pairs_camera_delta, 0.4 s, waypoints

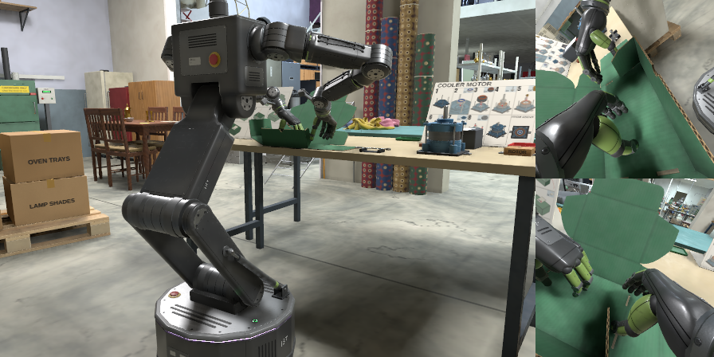R 208 -177 1741, -26 83 50, 63 -24 74, 65, tips 15 7 124, 21 87 125, 4 87 125, -12 88 122, -28 89 109. L 96 -168 1835, -3 97 22, -85 -14 51, 56, tips 15 -11 125, 21 -81 126, 4 -84 126, -13 -83 122, -28 -85 109. Base. Camera 968, -1 -98 -18

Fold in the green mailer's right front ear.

R: position x=-39 y=+11 z=+7 rotation rx=-0.6 ry=+3.8 rz=+1.4 grip=-1 thumb thumb_x=+2 thumb_y=+1 thumb_z=+0 index index_x=+0 index_y=+0 index_z=+0 middle middle_x=+0 middle_y=+0 middle_z=+0 ring ring_x=+0 ring_y=+0 ring_z=+0 little little_x=+0 little_y=+0 little_z=+0 | L: position x=-2 y=+17 z=+2 rotation rx=+0.8 ry=-0.2 rz=+2.0 grip=+10 thumb thumb_x=+0 thumb_y=+0 thumb_z=+0 index index_x=-1 index_y=-20 index_z=-2 middle middle_x=+0 middle_y=+0 middle_z=+1 ring ring_x=+0 ring_y=+0 ring_z=+0 | base forward=+0 left=+0 turn_left=-0.1
